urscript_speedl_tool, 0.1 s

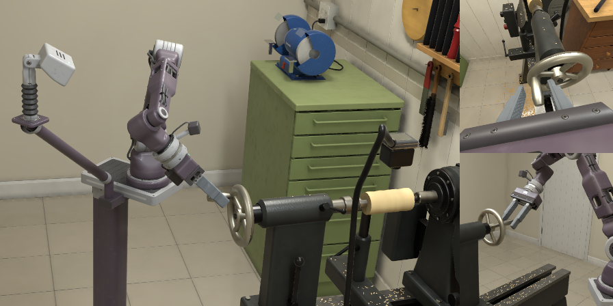R 28 791 1604, 70 70 15, 32 -12 -94, 46. Camera 1915, 3 39 92, 100 -7 0

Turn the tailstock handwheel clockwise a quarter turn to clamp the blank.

speedl(in_tool([-0.022, -0.001, -0.041, 0.00, 0.00, 0.00]), a=5)
rq_move(122)
